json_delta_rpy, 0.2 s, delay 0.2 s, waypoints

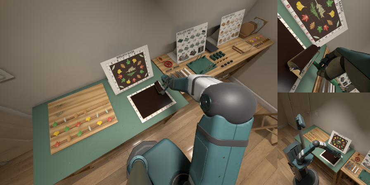R 419 514 119, 38 0 -92, 17 98 7, 10, tips 16 33 124, 25 58 125, 7 58 125. Base. Head 58 60. Camera -25 230 788, 27 42 -87, 85 -53 0

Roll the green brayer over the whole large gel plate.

{"arm": {"position": {"x": -20.7, "y": 27.2, "z": -7.7}, "rotation": {"roll": 1.3, "pitch": 5.1, "yaw": -2.7}, "grip": 0.00, "thumb": {"thumb_x": 1.3, "thumb_y": 23.0, "thumb_z": -8.0}, "index": {"index_x": -2.8, "index_y": -10.5, "index_z": -3.9}, "middle": {"middle_x": -1.2, "middle_y": -10.5, "middle_z": -5.1}}, "base": {"forward": 0.1, "left": 0.0, "turn_left": 0.0}, "head": {"pan": -0.9, "tilt": -0.1}}
